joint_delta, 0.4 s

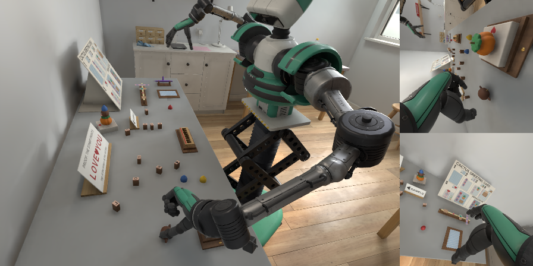R joints 79 118 -45 138 -87 73 -138, 343 -383 306, 1 0 -100, 97 -26 1, 96, tips 15 -12 123, 21 106 124, 4 106 125, -13 107 122, -28 104 102. L joints 74 77 -85 70 150 -65 -152, 522 435 67, 65 -19 -74, 28 96 0, 35, tips 15 -12 124, 15 -81 125, 6 -43 74, -10 -40 66, -22 -39 60. Torso joints 243. Base. Camera 583 775 550, -28 -80 -54, -96 26 10

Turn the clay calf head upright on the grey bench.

L464474501463520507459501t500500500i500500500m500500500r500500500l501500499
